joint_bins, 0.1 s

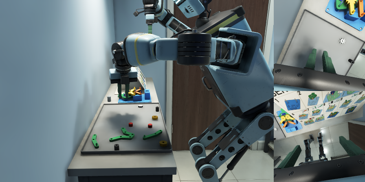R joints 158 40 -88 107 -54 105 -107, 398 -169 1145, 0 0 -100, 0 -100 0, 110. L joints 132 58 -101 105 103 -75 -29, 520 266 908, 6 -24 -97, -96 -27 1, 19. Torso joints 357. Base. Camera 406 1185 1181, 6 -96 -27, -100 -5 -3

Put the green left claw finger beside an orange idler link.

128 128 128 128 128 128 128 255 130 134 125 122 123 124 140 44 129 128 128 128
